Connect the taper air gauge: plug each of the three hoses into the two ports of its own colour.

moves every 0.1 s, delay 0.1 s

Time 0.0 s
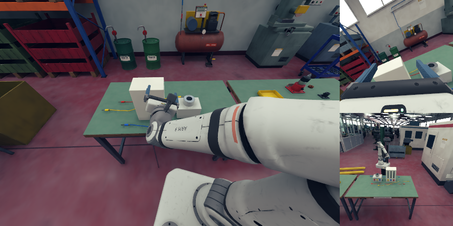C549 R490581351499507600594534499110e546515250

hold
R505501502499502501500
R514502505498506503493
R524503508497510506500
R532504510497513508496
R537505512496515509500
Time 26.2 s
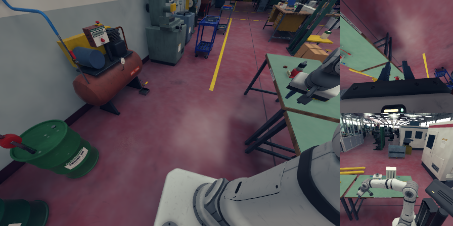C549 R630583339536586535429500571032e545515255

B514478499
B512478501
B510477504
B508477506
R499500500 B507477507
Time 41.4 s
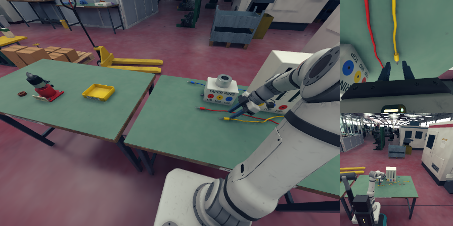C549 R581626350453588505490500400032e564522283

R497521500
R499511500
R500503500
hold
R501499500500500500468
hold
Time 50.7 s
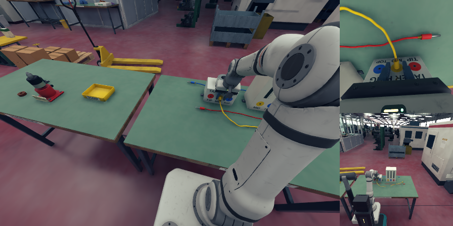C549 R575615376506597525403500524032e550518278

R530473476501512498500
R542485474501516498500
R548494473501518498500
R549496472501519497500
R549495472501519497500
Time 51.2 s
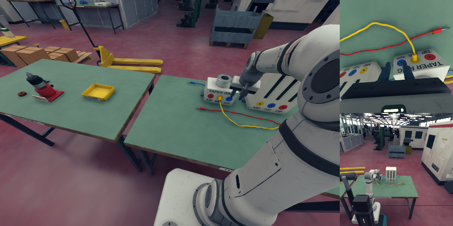C549 R593605364515596525412502547032e550516268

R548496473502519497500
R549497474502520497500
R550497475501520497500
R551498478501519497500
R551498479501519497500
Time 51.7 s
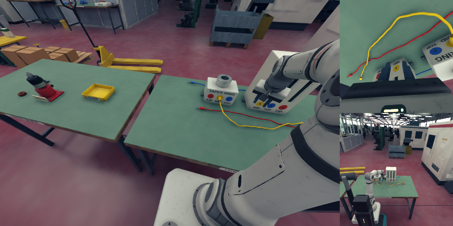C549 R619603350527594520433504575032e553516267

R552498481501519496500
R552499482501519496500
R552500483502519497500
R552500484502519497500
R552500485501519497500
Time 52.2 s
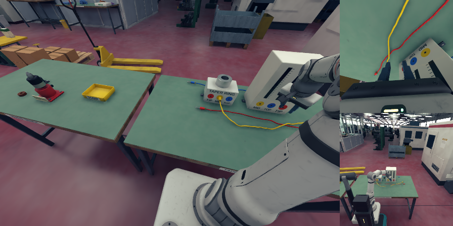C549 R645603341537592512462504592032e563518272

R552501486501519497500
R552501487502519497500
R552501488502519497500
R551501489501519496500
R549502489501518497500
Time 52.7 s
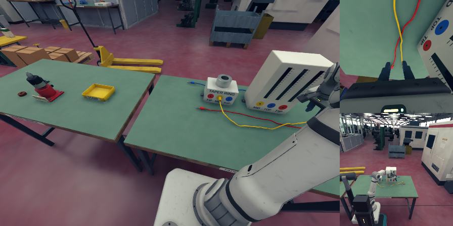C549 R672603334543590500495502600032e578525279

R544501490501516497500
R538501492501514497500
R530500494501511498500
R523500496501508499500
R513500497500505499500
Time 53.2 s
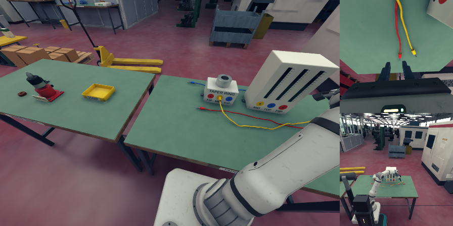C549 R691604330545589490520500598032e590532284

R505500499
hold
hold
R502502504500496499500
R505505509500492498500
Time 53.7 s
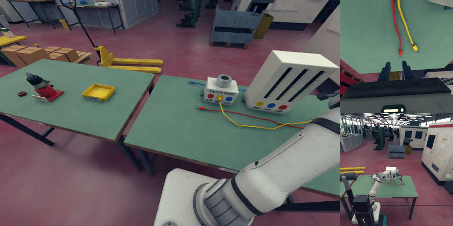C549 R694604329546588489523500597032e591533285

R509508513500489498500
R511510516500486497500
R512510519501484497500
R512511520501483496500
R513511520500483496500
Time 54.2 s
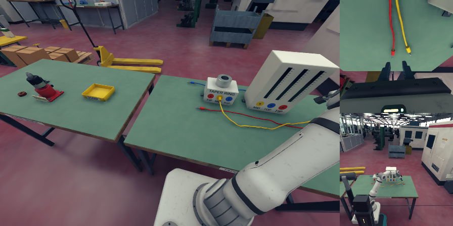C549 R699609337551586501500499600032e594535286

R511510518500484497500
R509508515500486497500
R508507512500489498500
R506505510500492498500
R505503507500494499500
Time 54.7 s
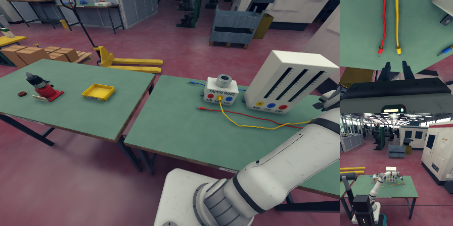C549 R704613345554583513476500597032e598539288

R502502504
hold
hold
hold
R502512500
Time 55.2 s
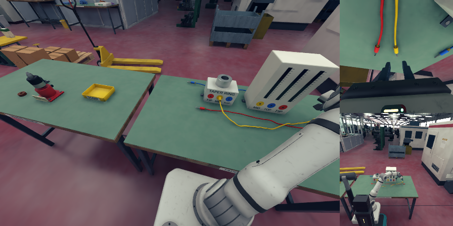C549 R705614347554583515472500596032e598539288

R505524501
R507534502501500500500
R506533502
R504528501
R503521501
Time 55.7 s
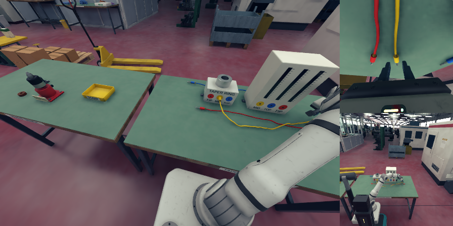C549 R707629347554583516472499596032e603545291

R501510500
R500503500
hold
R500500500500500500468
R500500500
hold
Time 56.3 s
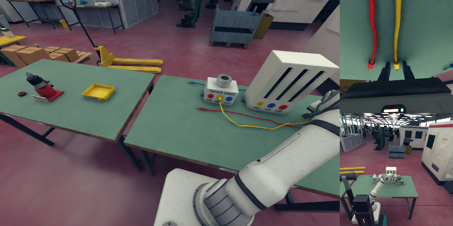C549 R708631348554583516472499596032e604546292

hold
hold
hold
hold
hold
R499488499
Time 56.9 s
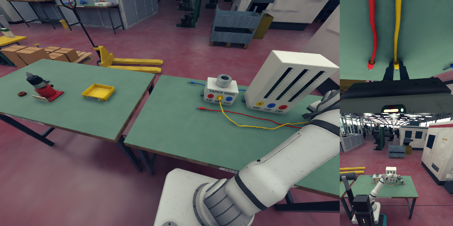C549 R708631348554583516472499596014e604546292

R497476498500499500500
R487467494500494500500
R477469490499489500500
R467476485499485500500
R462487483500483500500
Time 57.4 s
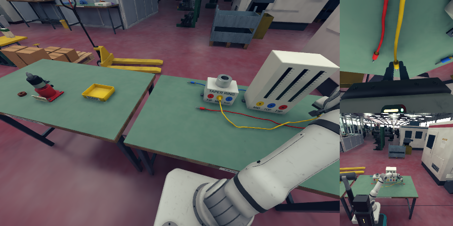C549 R701619345552583521462500593014e595536285

R459494482500482500500
R458495482500481500500
R457495485499481501500
R456497489499481501500
R453498495499481500500
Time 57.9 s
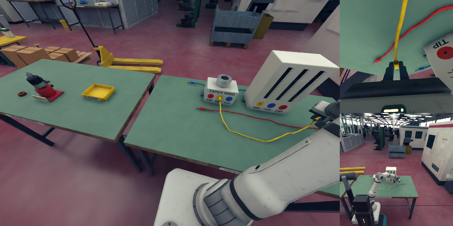C549 R680616336543583537435500576014e581524273

R450500498500481500500
R448501504500481501500
R447502509499481501500
R447503514499482500500
R447504516500483500500
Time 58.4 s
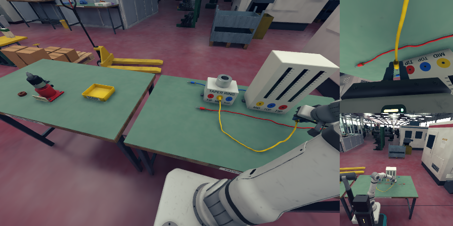C549 R654616338529583548414501551014e567519268

R449505517500484501500
R452504518500485501500
R461504520500488500500
R472504521500490500500
R486504521
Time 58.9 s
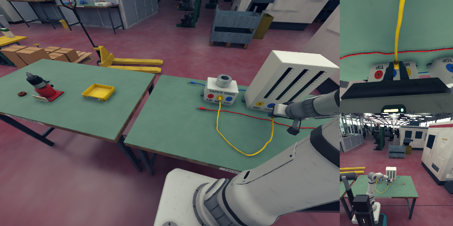C549 R630618347516583554404501528014e561517267

R496503518500497501500
R501501511
R501500504500500500500
hold
hold
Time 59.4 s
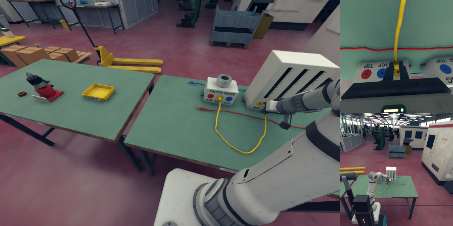C549 R628619353513583554403500524014e563518270

R501501504
R501502508
R501502510
R502500509
R502499509
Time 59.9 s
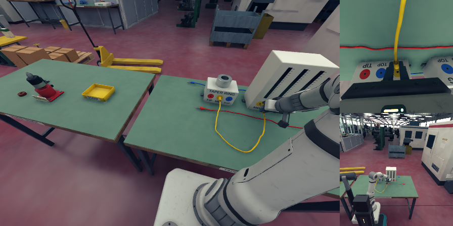C549 R629620356513583554403500524014e564519272

R503500510
R503500510
R503500510
R503499510501501500500
R504499512
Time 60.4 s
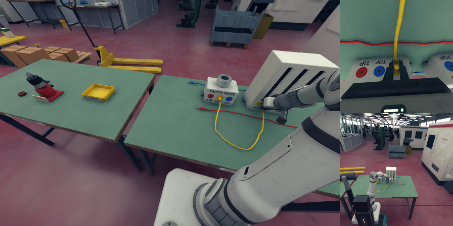C549 R630620361513584553403500524014e566520275

R504499514
R505499514501500499500
R505500517
R506500520
R506500518
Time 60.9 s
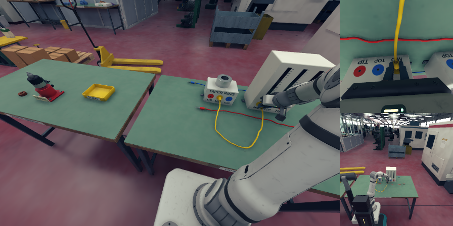C549 R631620364513584552403500524015e568521278

R505500515
hold
R504500512
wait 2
R503500509
R502500505
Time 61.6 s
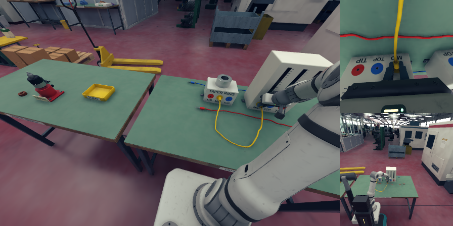C549 R631620366513585552403500524014e569521279

R501500501
R501500499
R501500498
hold
hold
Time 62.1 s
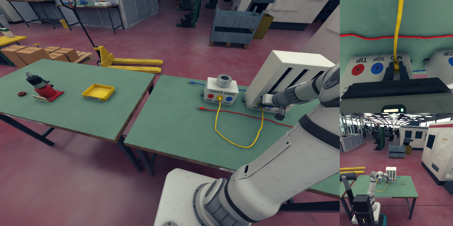C549 R631620365513583554403500524014e568521277

R500500500500500500500
hold
hold
hold
R500500499500500500518
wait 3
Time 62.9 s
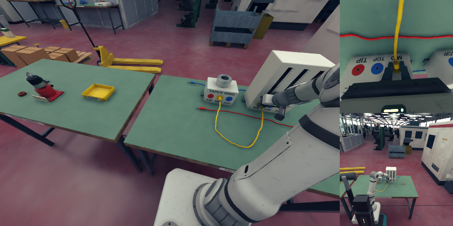C549 R631620365513583554403500524029e568521277

hold
hold
R500496498
R498487491
R500478483500502500500
R506472475500507500500
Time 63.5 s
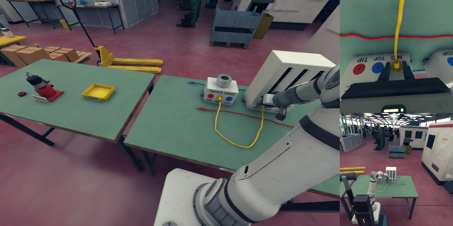C549 R630616362514583554403500524032e565519273

R515474472500512500500
R523482473500516500500
R529491477500518500500
R531496480500519500500
R531496481500519500500
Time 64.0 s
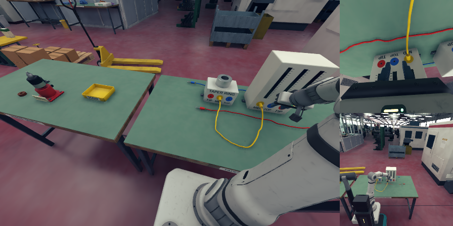C549 R641607350526583549412500547032e561517267

R531497481500519501500
R532498482500520501500
R532498483499520500500
R531499485499519500500
R532501486500519500500
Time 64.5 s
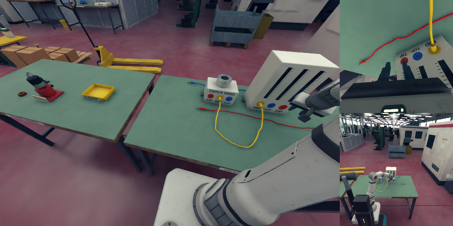C549 R657606341540584537433500574032e565518269

R533502487500520500500
R533502488500520500500
R533503490500519500500
R533504491500519500500
R533505492500520500500
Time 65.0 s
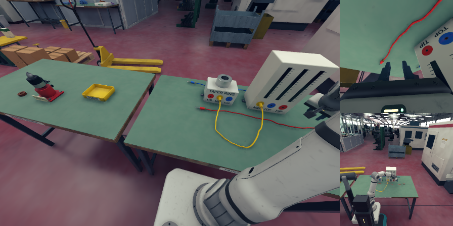C549 R674607334550584522461499592032e574522274

R533505492500520500500
R533506493500519500500
R533506494500519500500
R533507495500519500500
R532507496500519500500
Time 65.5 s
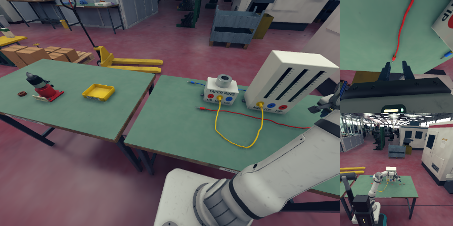C549 R691610331554584503495499600032e587530281

R530506496500517500500
R526506497500515500500
R521505497500513500500
R516504498500510500500
R511503499500506500500
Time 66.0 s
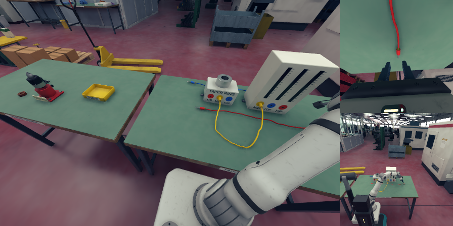C549 R704614329552585488523500597032e599539288

R506501499
hold
hold
hold
R502508502
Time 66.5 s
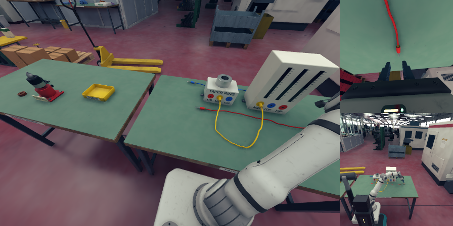C549 R706614329551585487526500597032e600540288

R504517503
R506526504
R506528504
R505528503
R503525502
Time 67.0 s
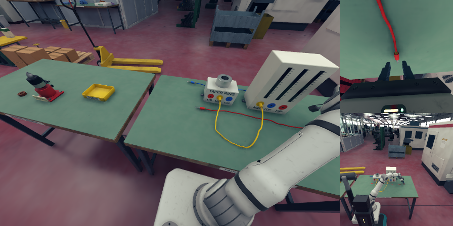C549 R709626331551585487526500597032e604545291

R502519500
R501513499
hold
R500502500
hold
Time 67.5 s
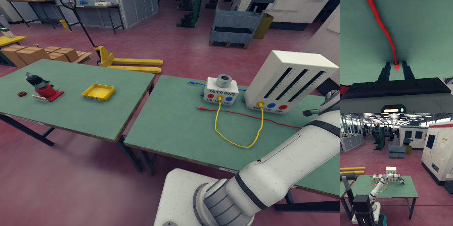C549 R709632331551585487526500597032e606547292

R500500500500500500468
hold
hold
hold
hold
hold
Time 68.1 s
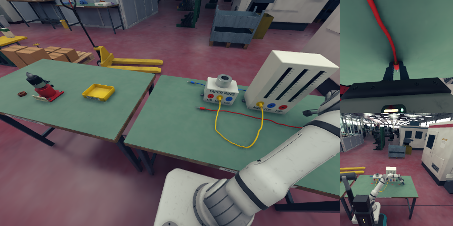C549 R709632331551585487526500597014e606548292

hold
hold
R499487500500499500500
R497474501500497500500
R489468502500492500500
R482473503500485500500
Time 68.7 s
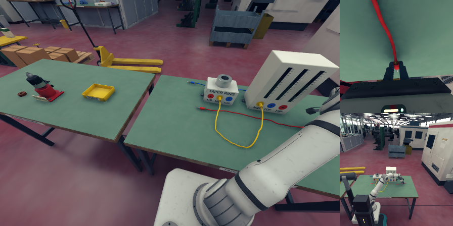C549 R708624331552585489521500598014e603544290

R477482504500481500500
R476491504500480500500
R476498504499480501500
R477500504499480501500
R477500504500479500500
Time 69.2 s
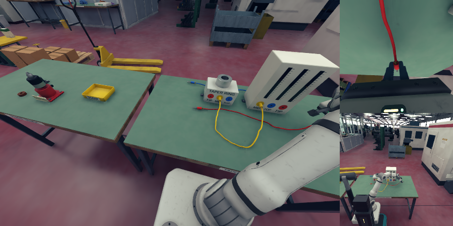C549 R696619333552585507486501599014e592533283

R477500504500479500500
R476499504500480500500
R477499504500480501500
R477500504500479501500
R477499503500479500500
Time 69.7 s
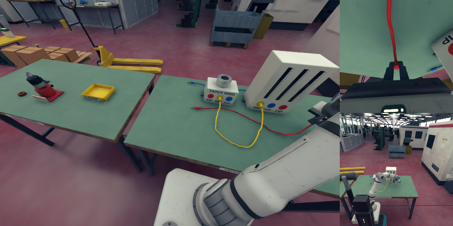C549 R684619335546585526452500587014e585527277

R476500503500479500500
R476499503500479500500
R476500504500479500500
R475500504499479500500
R475500503499479500500
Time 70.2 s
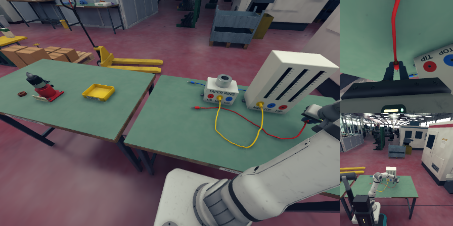C549 R672619337534585541423500564014e580524273

R474499503500479501500
R474499503500480501500
R475500503500480500500
R478500506500482500500
R483501510500485500500
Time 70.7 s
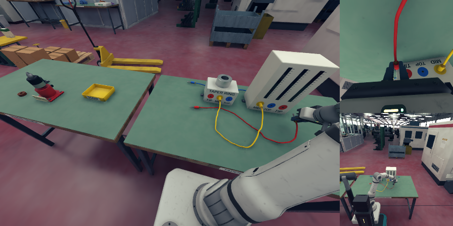C549 R659619339518585550406500534014e577522271

R490503515499490500500
R497503517500495500500
R501501512500498500500
R501500505
hold
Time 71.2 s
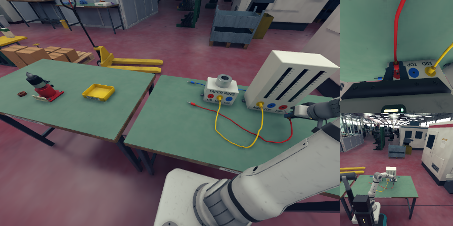C549 R657620345513585551403500525014e579524274

hold
R501500505501500500500
R503501509
R503501511
R503500510
R502499510
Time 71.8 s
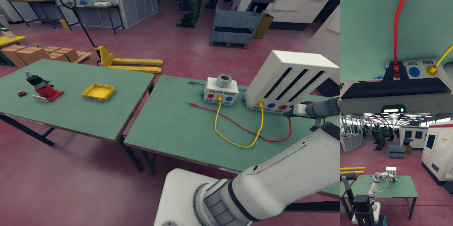C549 R657620348513585552403500525014e581525275

R503500510
R503499510
R503499510
R503499510
R503500511
